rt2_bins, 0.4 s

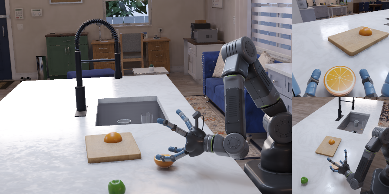R 473 109 104, 85 -52 -1, -36 -57 -74, 150, tips 0 -116 126, 115 0 128, 0 72 147, -73 0 147. Camera 648 1621 576, -7 -98 -21, -100 8 -4

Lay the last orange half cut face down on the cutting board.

0 127 129 127 125 129 128 0 128 128 128 128 128 128 128 128 128 128 128 128
